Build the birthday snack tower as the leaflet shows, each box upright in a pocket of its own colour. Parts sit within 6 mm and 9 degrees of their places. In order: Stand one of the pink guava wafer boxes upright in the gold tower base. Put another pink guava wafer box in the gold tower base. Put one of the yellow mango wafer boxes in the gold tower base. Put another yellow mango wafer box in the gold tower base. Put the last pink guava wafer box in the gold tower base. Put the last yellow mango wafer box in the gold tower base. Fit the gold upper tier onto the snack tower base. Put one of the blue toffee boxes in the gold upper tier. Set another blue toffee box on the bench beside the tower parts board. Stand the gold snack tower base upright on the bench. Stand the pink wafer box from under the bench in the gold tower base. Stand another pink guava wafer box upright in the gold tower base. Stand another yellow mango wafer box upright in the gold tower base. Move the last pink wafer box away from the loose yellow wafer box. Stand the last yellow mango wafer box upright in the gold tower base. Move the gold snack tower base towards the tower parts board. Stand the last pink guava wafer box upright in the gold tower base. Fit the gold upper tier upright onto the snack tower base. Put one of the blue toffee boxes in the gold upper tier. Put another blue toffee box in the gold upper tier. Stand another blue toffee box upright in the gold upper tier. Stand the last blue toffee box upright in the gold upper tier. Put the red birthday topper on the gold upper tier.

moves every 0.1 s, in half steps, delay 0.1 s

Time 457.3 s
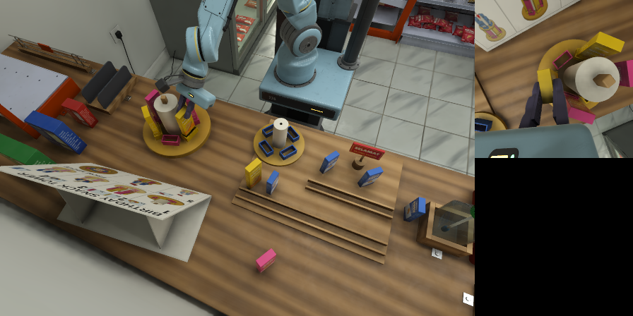C561 R446653372456581462420484557016e510562442

R500504496
R500504496499500498500
R496508502493500495500
R494510510487500493500e474506529
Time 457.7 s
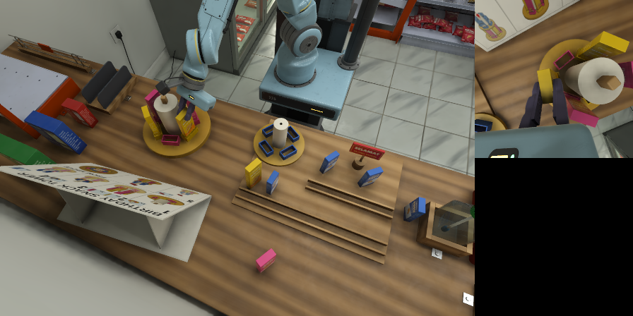C561 R446654371457581461419485557016e509562441

R493516517483498493500e465508537
R491518518482500491500e461510539
R493516513486500494500
R497514508491500496500
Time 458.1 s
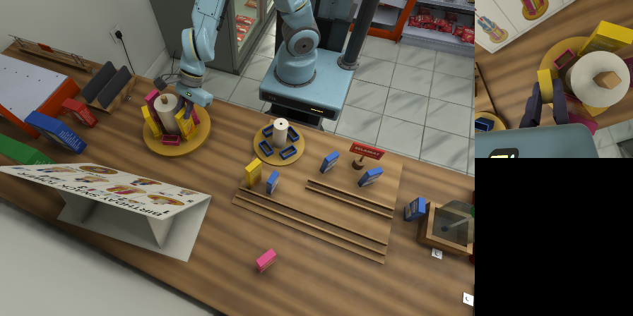C561 R444657375462579451419497558016e503564448

R499510503
hold
R500502500
hold
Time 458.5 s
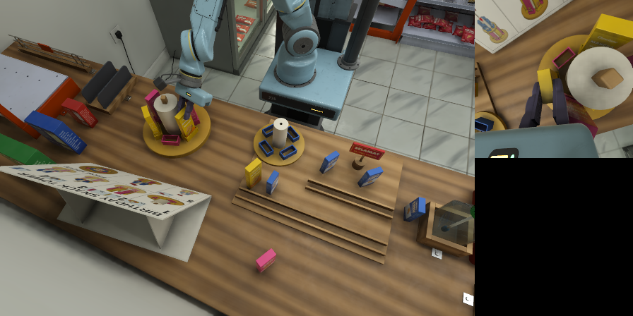C561 R444659376463578449419499558016e500565450

hold
hold
R500502500500500500510
R500500500500500500507
hold
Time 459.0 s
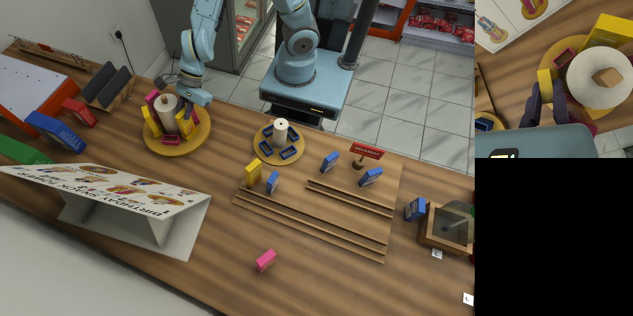C561 R444659376463578449419499558020e500565450

hold
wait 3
R503488505
R504476513
R511466517
